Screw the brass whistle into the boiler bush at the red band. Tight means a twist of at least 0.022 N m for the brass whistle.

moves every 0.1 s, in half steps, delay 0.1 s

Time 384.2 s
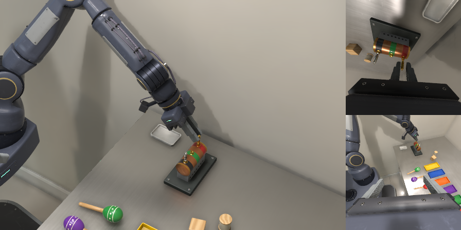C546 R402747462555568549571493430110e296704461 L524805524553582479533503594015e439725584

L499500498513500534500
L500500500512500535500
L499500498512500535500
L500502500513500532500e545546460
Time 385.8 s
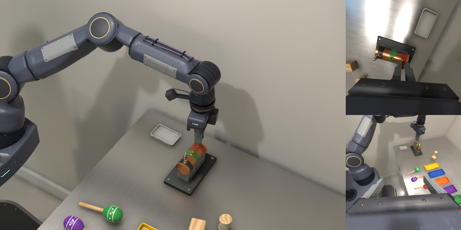C546 R402747462555568549571493430110e296704461 L524807523500600499533501594007e458745566

hold
L499496503500524500500
L499496503500566500500
L499496503500598500500
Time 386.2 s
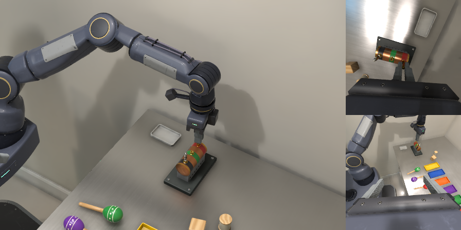C546 R402747462555568549571493430110e296704461 L524807523500600500539500592007e458745566

L499496503500610500500e506514506
L499496503500610500500
L499496503499608498500
L499496503499610498500
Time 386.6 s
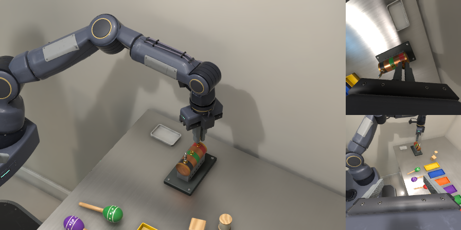C546 R403747463555568549571493430110e296704461 L524807523499600500592501539007e459747567

L499496503502610499500e505514504
L499496503502610499500
L499496503500612500500
L499496503499608498500
